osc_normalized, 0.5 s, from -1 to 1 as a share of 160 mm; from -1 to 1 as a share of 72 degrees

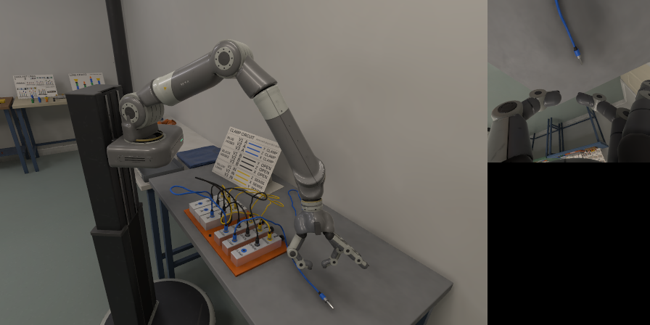R 659 -331 1013, 14 -32 -94, 99 2 14, 24, tips 0 -25 158, 30 125 157, 0 23 160, -30 125 157. Base. Camera 451 -956 1619, -2 91 -41, 100 4 3

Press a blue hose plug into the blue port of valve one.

[0.264, 0.030, -0.227, 0.133, 0.159, 0.306, 0.67, 0.000, 0.000, 0.000, 0.000, 0.000, 0.000, 0.000, 0.000, 0.000, 0.000, 0.000, 0.000, 0.000, 0.000, 0.000]
